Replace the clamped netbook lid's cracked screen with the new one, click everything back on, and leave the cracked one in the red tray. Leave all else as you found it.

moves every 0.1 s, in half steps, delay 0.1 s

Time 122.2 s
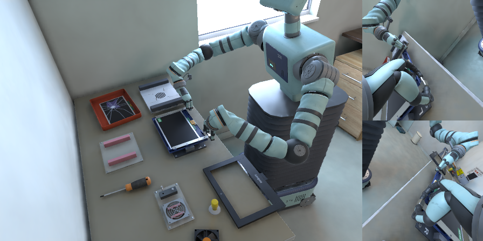C539 R487695511499600494541495409008t517523591i517550593m505538553e517656593 L510695458490599495537499407016t514481591i514442592m505462552e584672410

Rt499492500i499510500m500499503 Lt499506499i499494499m500501504
Rt498491500i498513500m500499506 Lt499503499i499495499m500500505
Rt497494499i497510499m500499506 Lm500500505
Rt498498499m500500505 Li500499500m500500505
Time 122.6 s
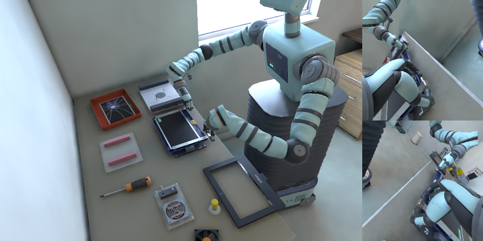C539 R487695511499600494541495409019t516516591i516559592m505537556e517656593 L510695458490599494537499407023t514485591i514437591m505462555e584672410

Rt499501500m500500504 Lm500501504
Ri499500500 Lm500501504
hold
R501496502
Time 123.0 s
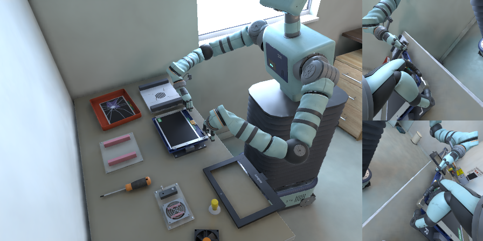C539 R487695511499600494541495409023t514515591i514563592m505536562e517656593 L510695458490599494537499407023t513485590i513436591m505463562e584672410

hold
L503496501
R503486501 L503486501
R503470501 L503470501
R500468500500506500500 L497468499500494500500
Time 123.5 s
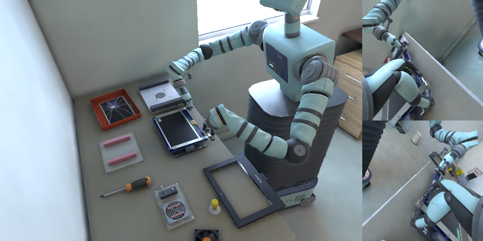C539 R487692511499600494541495409022t514515591i514563592m505536562e516655593 L510692458490599494537499407023t513485590i513436591m505463562e584671410

R495482498499514498500 L492482497504484499500
R488494496499524496500 L490494495506476498500
R483498494498532494500 L486498492507468497500
R482498492499536492500 L482496492507464497500
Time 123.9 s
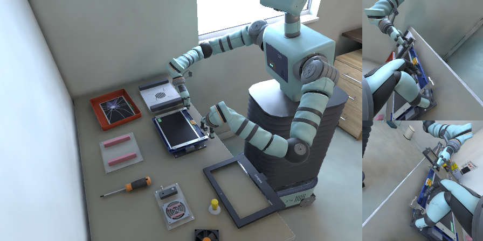C539 R485690510500600494528494404022t514515591i514563592m505536562e516654594 L508690457492600496550501413023t513485590i513436591m505463562e583670409

R483498494500536494500 L481496490507464497500
R483496494498536494500 L484498491507464497500
R483496494498536494500 L484498491508464499500e500512511
R483498494498536494500 L484498491508464499500e498514512
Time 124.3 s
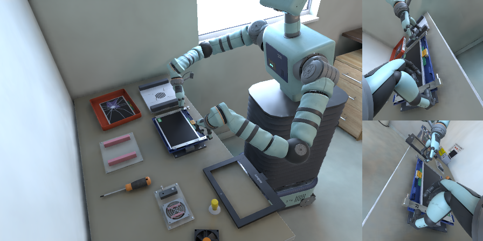C539 R480690508504600492497492400022t514515591i514563592m505536562e516654595 L503690455495600501574504433023t513485590i513436591m505463562e584671410

R483498494498536494500 L481496490507464497500
R483498494500536494500 L481496490507464497500
R483496494500536494500 L484496491508464499500
R483498494498536494500 L484498491508464499500
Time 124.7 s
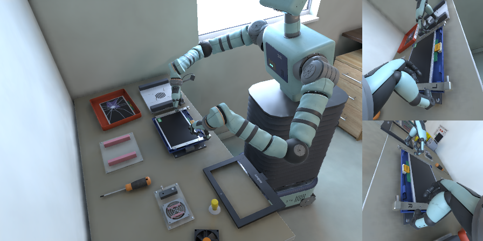C539 R476690506507599490469493405022t514515591i514563592m505536562e516653596 L499690453497600507590506457023t513485590i513436591m505463562e584672411

R483498494498538494500 L484498491507464497500
R483498494498538494500 L484498491507464497500
R483498494498536494500 L483496489507464497500
R483496494500536494500 L483496489507464497500e487510516
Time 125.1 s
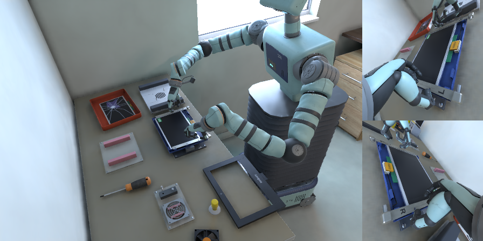C539 R472691505508599487446493416022t514515591i514563592m505536562e515652595 L495691451497599511598505480023t513485590i513436591m505463562e583673412

R483496494500536494500 L484498491508464499500
R483498494498536494500 L484498491508464499500
R484498493498536494500 L484496491507464497500
R483496494500536494500 L484496491507464497500
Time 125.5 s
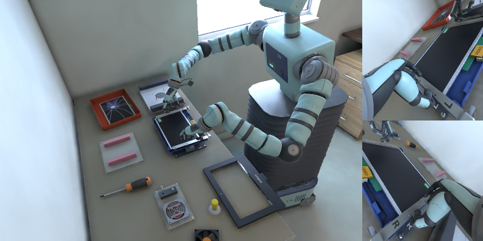C539 R467691503509598483425496434022t514515591i514563592m505536562e515651593 L491691449495598517600504508023t513485590i513436591m505463562e581675415

R483496494500536494500 L484496491507464497500
R485498495498534494500 L484498493506466498500
R490498495499528496500 L487498494504472499500
R492496497499518498500 L492496497504482499500
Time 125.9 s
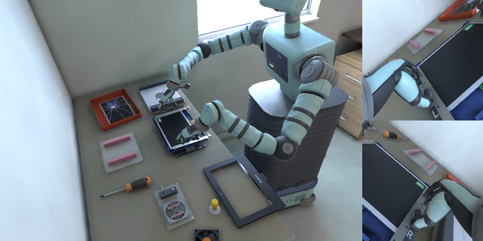C539 R463691501509597480410500457022t514515591i514563592m505536562e514651587 L487691447492598521593500536023t513485590i513436591m505463562e576675418

hold
hold
R504496500500500500500
hold
R503498501
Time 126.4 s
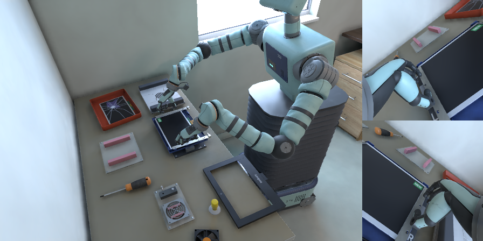C539 R463691501509597479408500461022t514515591i514563592m505536562e514651587 L486691447492597521592499539023t513485590i513436591m505463562e576675419

hold
hold
R503498503
hold
hold
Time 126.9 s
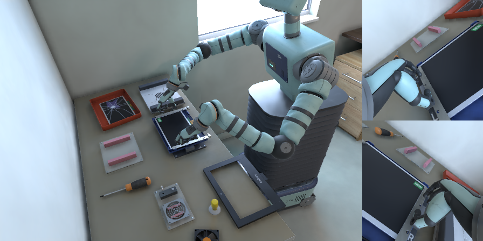C539 R463691501509597479408500460022t514515591i514563592m505536562e514651587 L486691447492597521592499539023t513485590i513436591m505463562e576675419

hold
R500498500 L503504501
L503512501
R502498499 L503518501
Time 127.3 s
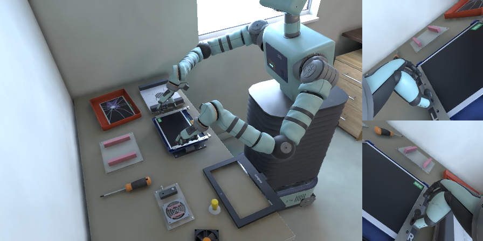C539 R462691501509597479408500460022t514515591i514563592m505536562e514651587 L486692447492597521592499539023t513485590i513436591m505463562e576676419

L503520501
R503500501 L503522501
L501526502t500500501
R499502498 L501528502t500499501i500502501
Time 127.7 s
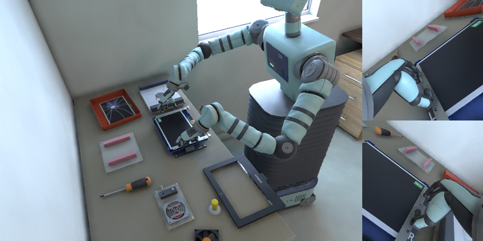C539 R463691501509597479408500460022t514515591i514563592m505536562e514651586 L486694447491597521592500539022t514484589i514435590m505463562e577677419

Lt500497500i500505500m500500499
R497502499 Lt500494500i501508499m500500497
R497502499
R497504499 Lm500500497
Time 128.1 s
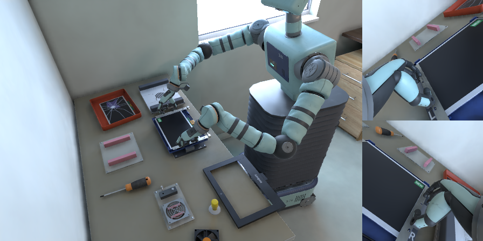C539 R463692501509597479408500460022t514515591i514563592m505536562e514652586 L487694447492597521592499538019t514483589i514440590m505463560e577676420

R497506499 L498524501t500497501i500500501m500500497
R497514499 L496510501t499499501i499498501
R497522499 L496492500t499500502i499497502m500500497
R498526501 L496478500t499501502
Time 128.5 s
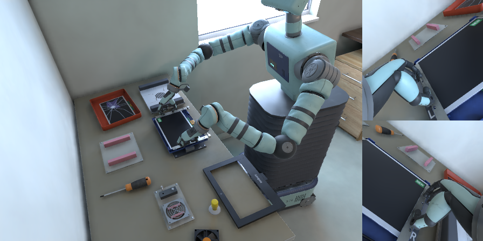C539 R463694501509597479408500460022t514515590i514562591m505536562e514653586 L487694447493597521592498538017t514481589i514441590m505463557e576676420

R500530500t499500501 L498470501t500502501i500497501m501500500
R498532501i499502501 L500480500t500503501i500497501m500500505
R498532501 Lt500503500
L496498500m499500505
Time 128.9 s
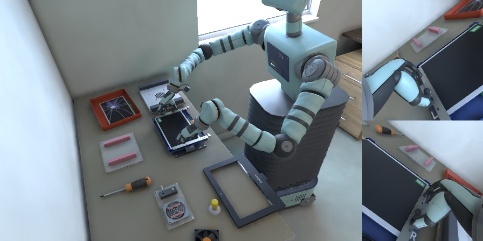C539 R463694501509597479408500460022t514515589i514563590m505536562e514653586 L487690447492597521592499539021t513484591i514437592m505463559e575675419

Rt498500502i499502502 Lm500500503
R496502500500500500500t498499502i499503502 L497502499
hold
Rt498499502i499503502
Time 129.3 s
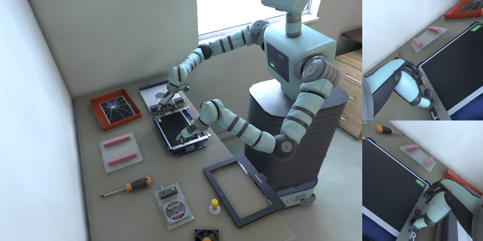C539 R462693501510597480408501460023t514514590i514563591m505536562e514652586 L486691446492597521592499539022t514485590i514437592m505463562e575675419

hold
Rt498500501
R503502501i499503501
R503502501
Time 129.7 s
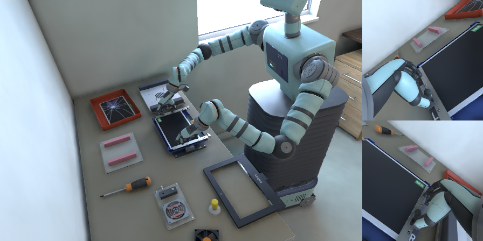C539 R462693501509597479408500460023t513515591i513564592m505536562e514652586 L487690446492597521592499539022t514485590i514437592m505463562e576675419

R503500501
R503492503t499499501 L499498503
R503482503 L497498503498498501500
R503480503500502500500t500499500i500499500
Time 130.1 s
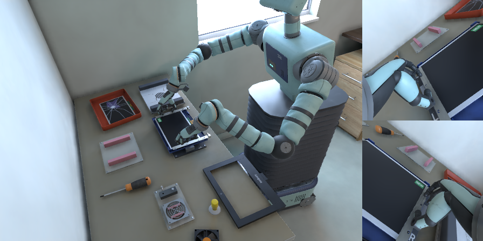C539 R463692501509597479408500460024t512515592i513566592m505536562e514652586 L486690447492597521592499539022t514485590i514437592m505463562e576675419

Rt501500499i500498499
hold
hold
hold
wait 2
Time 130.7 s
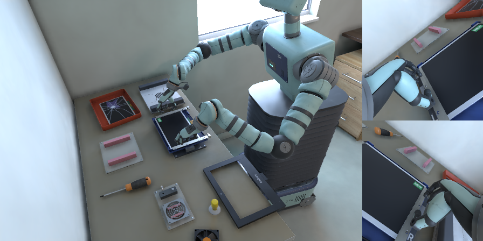C539 R463691501509597479408500461024t513514591i513565592m505536562e514651587 L486690447491598520592500539022t514485590i514437592m505463562e575675419

L501498502
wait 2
R507472495t500499500i500502500 L507476497t500501500i500498499
R518452485t500494501i500506501 L516456487t499506501i499493500
R543460462497500499500 L537462462503500501500t499507502i499493501
R568480437495500498500 L558480439505500502500
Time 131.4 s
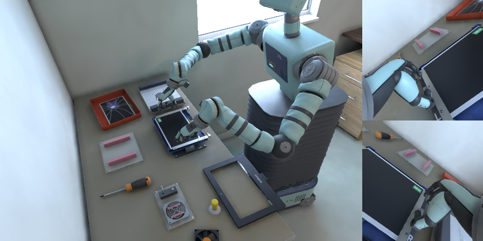C539 R464686499509597479408500461026t513513591i513567592m505536562e513649586 L487686445491598520592500539025t513487591i514435591m505463562e575673418

R580492426495500498500 L570492425
R580496426496500500500 L571498425503500501500
R578496426495500498500 L570498427504500500500
R578496426495500498500 L568498428504500500500
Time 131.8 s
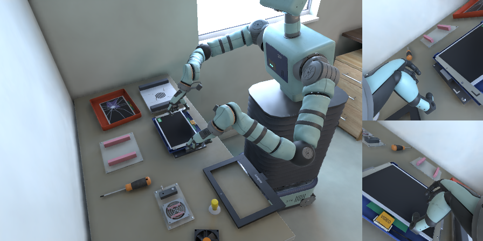C539 R482683482510596476408500461033t513509592i513571593m505536562e513650574 L503684428490597524592500539033t513492592i513430593m505463562e596672405

R581498427495500498500 L570498427503500501500e581496477
R579498428495500498500 L570498427503500501500e578498485
R579498428495500498500 L568496428504500500500e575494488
R579498428495500498500 L568498428e571492494
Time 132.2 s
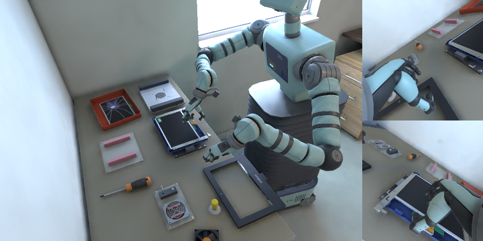C539 R499683465512595472408500461033t513508592i513571593m505536562e516652559 L518684412488596527592500539033t513492592i513430593m505463562e614671401

R579496428495498498500 L570498427503500501500e568494499
R577498429495498498500 L570498427503502501500e563496501
R577498429493500498500 L568498428503500501500e553496503
R577498429 L568496428503500501500e547496505
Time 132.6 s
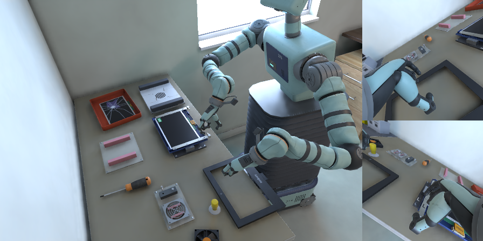C539 R516684448514594469408500461033t513508592i513571593m505536562e523652543 L533684395487595530592500539033t513492592i513430593m505463562e630670401

R575510434495500498500e538484433 L568496428504500500500e541496505
R565524442495500498500e531468443 L568498428e535494506
R540538465e518468463 L568498428502500499500e529492504
R515544490e506478483 L567500431503500501500e522494502
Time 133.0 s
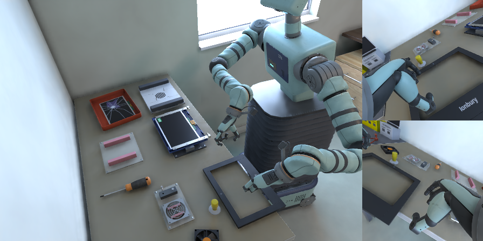C539 R531688434514593466408500461033t513508592i513571593m505536562e530647531 L548684379486594532592500539033t513492592i513430593m505463562e638669402

R503528501e502490495 L561514437503500501500e515502505
R500506504e501496497 L552530447e506508509
R501498504 L533542468502500499500e498518512
L513544490
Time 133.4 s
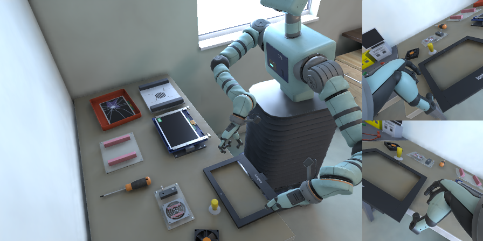C539 R532693433514593466408500461033t513508592i513571593m505536562e530646531 L559687366485593534592500539033t513492592i513430593m505463562e641669404

L503526501
R501496504498500501500
R501496504
hold
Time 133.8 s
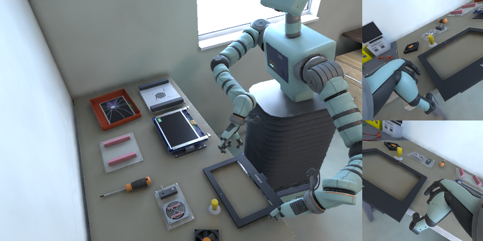C539 R532693433514593465408500461033t513508592i513571593m505536562e530646531 L561694365486593535592500539033t513492592i513430593m505463562e641672405

hold
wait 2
R500496504 L501494502
hold
L501496502
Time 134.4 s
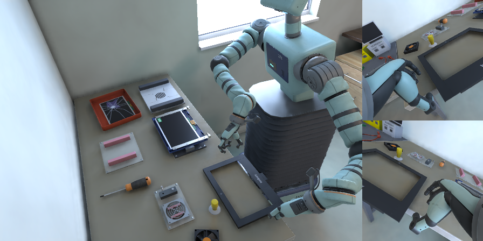C539 R532693434514593465408500461033t513508592i513571593m505536562e530646531 L561694365486593535592500539033t513492592i513430593m505463562e641672405

R501496502
hold
R503506501e504496494 L501506504
R506524498e508494488 L500522506
R507532495e513492484 L499532509
R506532493e514490482 L498532512
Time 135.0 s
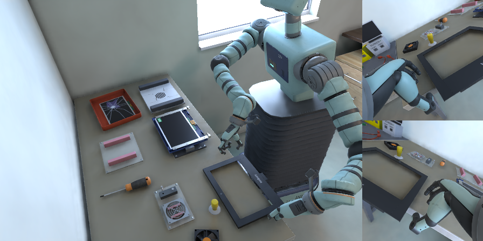C539 R532697433514593465408500461033t513508592i513571593m505536562e531645529 L561698365486593535592500539033t513492592i513430593m505463562e640675407

R504520494e512492482 L498520512
L498506507
R503500501
Ri499500500
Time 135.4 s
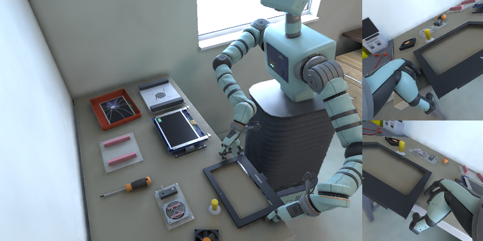C539 R533701432514593465408499461033t513508592i513571592m505536562e532644527 L560701366485593535592500539033t513492592i513430592m505463562e640677408

Li500499501
R504498499 L500500504
R505498496 L499500509
R506498493i500500501 L498500512
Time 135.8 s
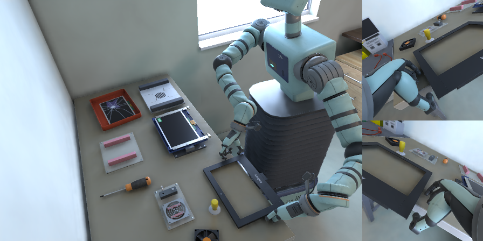C539 R533701431514593465408499461033t513508592i513570592m505536562e533644527 L560701367485593535592500539033t513492592i513430592m505463562e640677408

R504498494 L498502512
R504496494 L497498510i499498502
R503494497 L498496507t501500500
R502482499 L500484506
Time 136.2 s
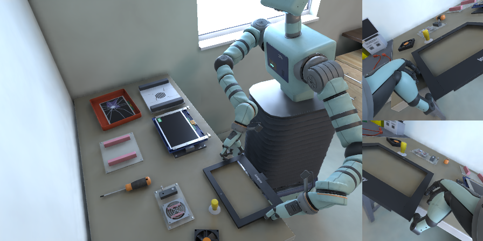C539 R533701430514593465408499461032t511509592i512570593m505536562e534644526 L559701368485593534592500539033t511492592i512430593m505463562e640677409

R503466501e497476497 L500468506i500498501
R505450502e495452493 L500450504t503500500
R505434502t503499501e494440491 L500434506
R505434502e497438493 L502434506t504500500
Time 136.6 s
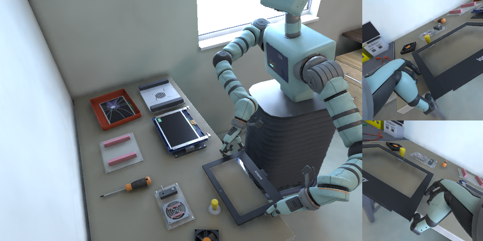C539 R533693430514593465408499461032t511509591i512571593m505536562e532638526 L559694368486593535592500539033t511492592i512429593m505463562e641674407

R504446500e500450494 L500446504
R502464499t503499501e502472495 L500462504t505501500i501500499
R503482501t504499500 Li501501499
Lt506501500
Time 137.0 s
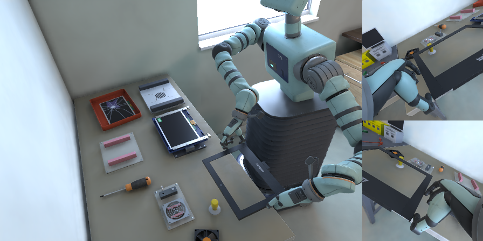C539 R533684430514593465408499461033t511508592i512571593m505536562e531627525 L559685368486593535592500539033t511492592i512428593m505463562e642668403

R504496500t505499500
hold
R504504500 L500502504i500501500
R504518500i501500500 L500516504
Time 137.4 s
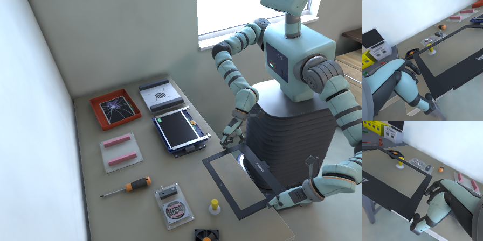C539 R533684430514593465408499461033t511508592i512571593m505536562e531627525 L559685368486593535592499538033t512492592i513429593m505463562e642668403

R504532500t506499501 L500530504t506501501
R504542500 L500542506
R504544500t506499501 L500544506e488532520
R504536500 L500536504t507500500
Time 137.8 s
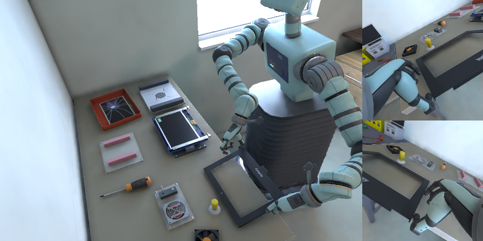C539 R533693430514593465408499461033t511508592i513571593m505536562e532632525 L560693368486593535592500538033t512492592i513429593m505463562e642671405

R503528501t507499500 L498526505
R504522500i499500500 L498520507
R504518500i499501500 L500518506
R504518500t508500499 L500516504t508501500
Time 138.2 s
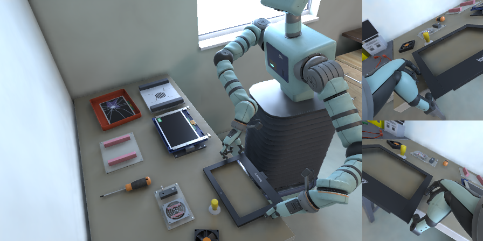C539 R533699430514593465408499460034t511507593i513570591m505536562e533637525 L560700368486593535592500538033t512492592i513429593m505463562e640676408

R503514501 L499510503
R501514504i498501502 L500504500
R500510504 L501502497
R498500505 L502500495
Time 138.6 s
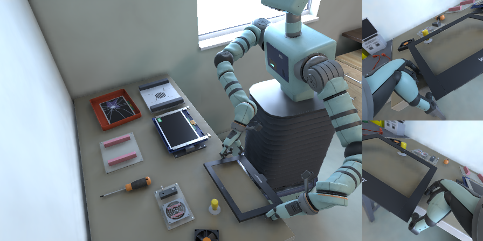C539 R533701431514593465408499460034t515507592i512571592m505536562e533638525 L560701367486593535593500538032t514492592i514430592m505463562e640677409

R493498503t504501500 L495500493i499499501
R480500497t501501500i500500501 L483500489
R476500494 L481500490t501501501i498497501
Rt499501500i500501500 L490500495
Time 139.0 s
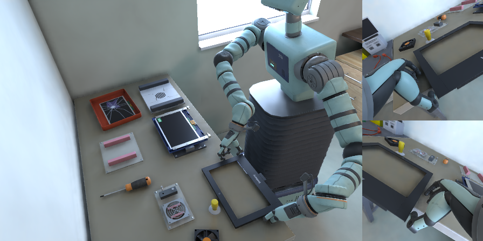C539 R530701430514593465408499461032t518508592i513569592m505536562e533638525 L557701365485593535592500538032t519493592i513432592m505463562e637676407

Rt496500500 Lt496500500i498495501
R501498502 Lt495499500i499495502
Rt496500500 Li499494502
Ri500502501 Lt497499500
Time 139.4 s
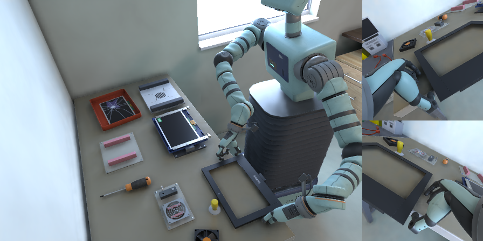C539 R530701430514593465408499461033t514508592i513570592m505536562e533639525 L557701365485593535592500539032t514492592i513431592m505463562e636676407

Re501518502 Li499494502
R500498500e502532506
R502498499500502500500e505526502 L496500506499502498500i499494502
R505498496 L489500511i499493502
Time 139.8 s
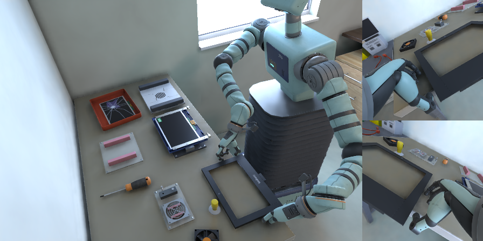C539 R530701430514593465408499461033t513508592i513571593m505536562e533642526 L557701365485593534592500539032t513492592i513430592m505463562e636676407

R506498493500502500500 L488500513502502499500i499494501
R507498491 L493500516502502499500
R507498491 L497500514
R506498493t502499501 L496502512t503501500i500499501
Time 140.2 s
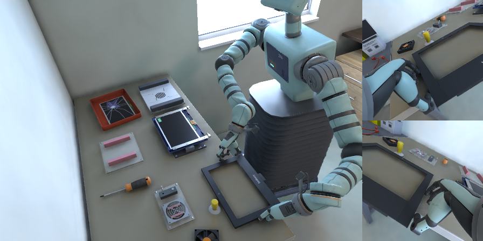C539 R530701429513593465407499463033t511509591i512571593m505536562e535643525 L555701367486593534593500538034t510491592i512425593m505463562e636676407

R508496493t503499501 L495500510t504502500i500500501
R508494493 L495496510t505502500i501501501
R509480494t505499501i501500500 L496482512i500502501
R509462496i501499500e500474494 L498466512t506502501i501502501
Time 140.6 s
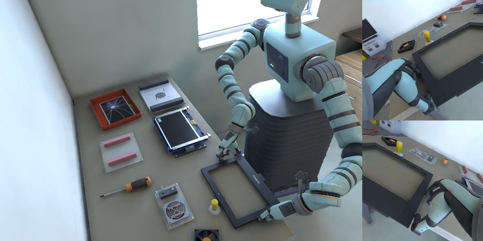C539 R530700428513593465407500463033t510509591i512572593m505536562e534642525 L555700367486593535592500539034t510492591i512426593m505463562e637676407

R509446496t506498501e496452491 L498446512i501503501
R509432496e497448493 L498432512t507501501i501503500
R509436496t507498501e500462494 L498436512i501504500
R509448494i501499500 L498448512t508501500
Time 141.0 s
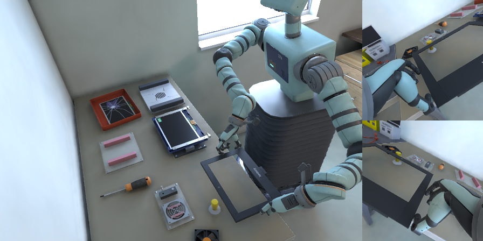C539 R530687428513593465407499463033t510509591i512571592m505536562e532632525 L555688367486593534592500538035t510492592i512427593m505463562e638669403

R509468494t508498501 L496468512i501504500
Rt509498501i501499500 Lt509500500i502505500
hold
R511496496t510498501 L498496512i502505500
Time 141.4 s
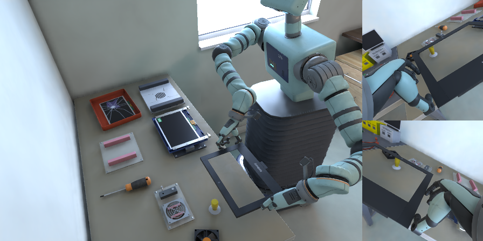C539 R530684428513593465407500463033t510508592i512571592m505536562e531630525 L555684367486593535593500538035t511493592i512427593m505463562e638667401

Rt511498501i502498500 Lt510500500i502506500
Li502506499
Rt511498501 Lt510499499i502506499
R506498500t512498501 L493496516t511499499i502506499
R495498515e492488507 L482496531i502506499e489512504
